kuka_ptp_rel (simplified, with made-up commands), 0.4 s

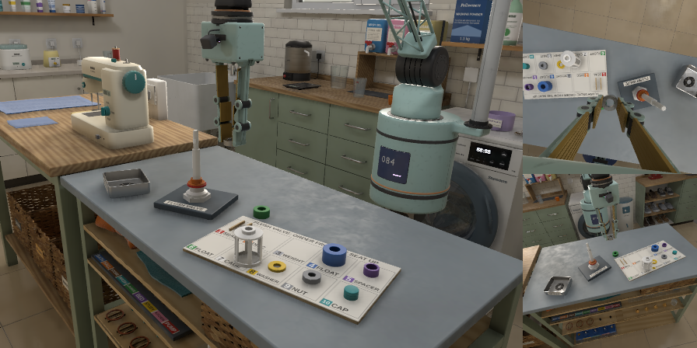R joints -3 42 81 1 57 0, 915 52 222, 0 1 -100, 5 -100 -1, 36. Torso joints 147. Camera 1529 843 477, -63 -70 -33, -75 66 3

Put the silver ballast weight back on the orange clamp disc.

PTP_REL {A1 5.93, A2 -0.16, A3 -2.44, A4 0.01, A5 2.60, A6 -5.94}
GRIP(26.4)
